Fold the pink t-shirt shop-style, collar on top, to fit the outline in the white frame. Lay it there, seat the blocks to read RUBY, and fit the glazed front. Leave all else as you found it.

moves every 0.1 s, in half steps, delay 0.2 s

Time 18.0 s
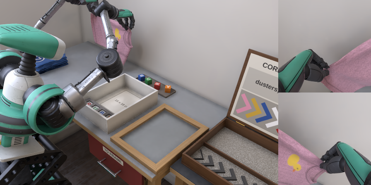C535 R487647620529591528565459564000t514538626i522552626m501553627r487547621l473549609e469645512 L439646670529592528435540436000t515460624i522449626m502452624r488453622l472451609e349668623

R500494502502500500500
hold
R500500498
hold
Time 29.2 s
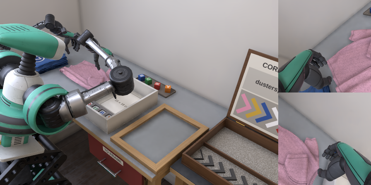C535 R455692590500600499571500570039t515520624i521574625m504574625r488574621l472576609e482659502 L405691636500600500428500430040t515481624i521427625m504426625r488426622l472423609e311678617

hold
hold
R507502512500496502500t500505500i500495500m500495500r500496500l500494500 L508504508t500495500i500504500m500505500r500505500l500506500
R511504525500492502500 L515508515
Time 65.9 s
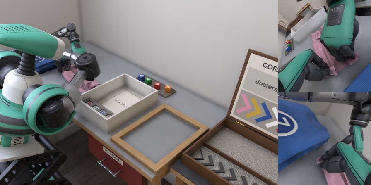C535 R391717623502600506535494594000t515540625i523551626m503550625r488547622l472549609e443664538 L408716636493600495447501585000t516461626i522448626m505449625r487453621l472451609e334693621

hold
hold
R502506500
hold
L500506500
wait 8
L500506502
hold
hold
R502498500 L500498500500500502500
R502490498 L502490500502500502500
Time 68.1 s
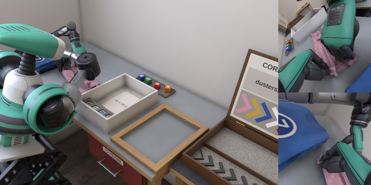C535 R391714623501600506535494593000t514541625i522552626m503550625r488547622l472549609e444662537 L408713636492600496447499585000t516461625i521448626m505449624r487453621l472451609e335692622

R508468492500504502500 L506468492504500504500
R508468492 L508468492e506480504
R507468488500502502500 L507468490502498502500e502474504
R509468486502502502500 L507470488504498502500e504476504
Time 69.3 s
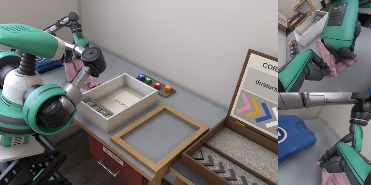C535 R396698615498600508540494591000t514541625i522552626m503550625r488547622l472549609e451652531 L413697629487599502445491583000t516461625i521448626m505450624r487453621l472451609e340683624

hold
hold
R500500500
L500500500502500500500
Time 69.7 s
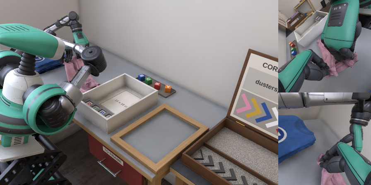C535 R397697615498600508540494591000t514541625i522552626m503550625r488547622l472549609e451652531 L413697629488599502445491583000t516461625i521448626m505450624r487453621l472451609e340682624

R504494496502500502500 L502496496
R507490490502502502500 L505490490
R509484486 L509484486502500502500
R511482483500502502500 L511482483
R513482481500502502500e513478481 L513482481502500502500
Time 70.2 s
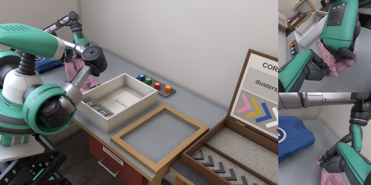C535 R397696614497600509541493591000t514541625i522552626m503550625r488547622l472549609e453651529 L414696628488599503445491583000t516461625i521448626m505450624r487453621l472451609e341682624

R515482479502502502500e515468475 L513482481502500502500
R517482477502502502500e519472473 L515482479504500502500
R517482475502502504500e521484477 L515482477
R519484475500504504500 L517486473502498502500
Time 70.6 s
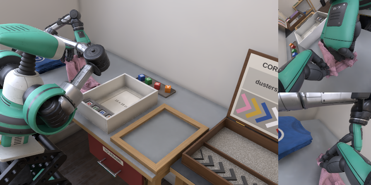C535 R400693610496599510542493590000t514541625i522552626m503550625r488547622l472549609e456646525 L417692625486599505445488583000t516461625i521448626m505450624r487453621l472451609e344680624

R519484473500504504500 L519484473502498502500
R521488471 L519486471504498502500e514486499
R522488469502502502500 L521486471e510476499
R522486467502502502500 L522488469504500502500e512478499
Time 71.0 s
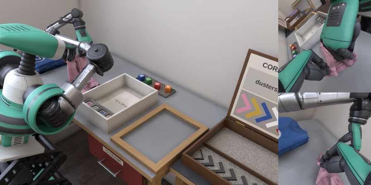C535 R404690605493599511544493589000t514541625i522552626m503550625r488547622l472549609e461645520 L420689619485599507445486582000t516461625i521448626m505450624r487453621l472451609e348678624

R524488467502504502500 L522490467
R524494467500504502500 L522494467504498502500
R526496467500502502500 L522494467
R524498465500502504500 L522498467504498502500
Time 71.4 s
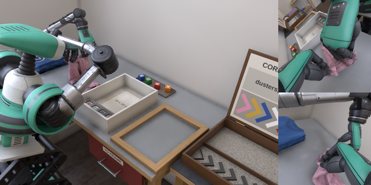C535 R408687598492599513546492588000t514541625i522552626m503550625r488547622l472549609e467644514 L425687613483598509445483582000t516461625i521448626m505450624r487453621l472451609e351675623

R524498465e531512470 L524500467
R524502467500504502500e529514472 L524502467502500502500
R524502467502504502500e527512471 L522502467502498502500
R522504469 L520504469504498502500
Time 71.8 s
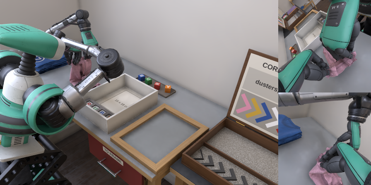C535 R413687591490599513548493588000t514541625i522552626m503550625r488547622l472549609e473646508 L430687607482598511444481581000t516461625i521448626m505450624r487453621l472451609e356674622

R522504469500502502500 L521504471504498502500
R521506471500502502500 L521506471504500502500
R521508473500502504500 L519506473502500502500
R519510473502502502500 L517508475502500502500
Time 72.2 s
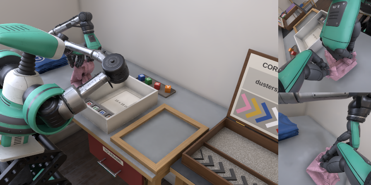C535 R418688585489598514550493587000t514541625i522552626m503550625r488547622l472549609e478648502 L434687601480597513443478579000t516461625i521448626m505450624r487453621l472451609e361674621

R517510475500504502500 L517510477502498502500
R515512477 L515512477
R515512479500502502500 L513512479502498502500
R513512481 L511512483
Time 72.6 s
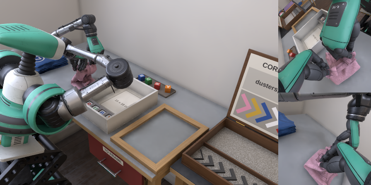C535 R421690580487598516551493585000t514541625i522552626m503550625r488547622l472549609e481650497 L438689596479597515443476579000t516461625i521448626m505450624r487453621l472451609e364674620

R511510485502502502500 L511510485504500500500
R505506490 L505506490502500500500
L502502494
hold
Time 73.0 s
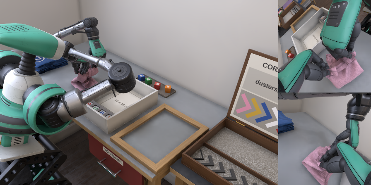C535 R424693576486598517552493585000t514541625i522552626m503550625r488547622l472549609e483652493 L440692593478596516443474578000t516461625i521448626m505450624r487453621l472451609e367675620

hold
R500500500
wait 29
R502504496500502502500 L502506496504500502500
R504510492502502506500 L506512494506498506500
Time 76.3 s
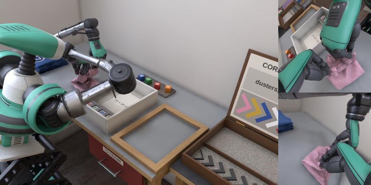C535 R424693576486598517553493585000t514541625i522552626m503550625r488547622l472549609e483652493 L440692592478596516443474578000t516461625i521448626m505450624r487453621l472451609e367675620

R507516490502504508500 L507516490508498508500
R509518488503504510500 L509518489510498507500
R509520488503506510500 L509520488512498507500
R509522488503506512500 L507522490514498509500e520490493
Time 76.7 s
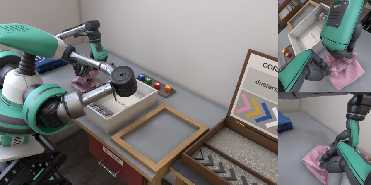C535 R425696574482597518555494583000t514541625i522552626m503550625r488547622l472549609e485655490 L441695591473594521443467576000t516461625i521448626m505450624r487453621l472451609e369674618

R507524488503506512500 L507524490512498509500e522490491
R509524488503506510500 L509526489512498509500
R507524488505504510500 L509524489512498507500
R507526490505504510500 L507526490512498507500
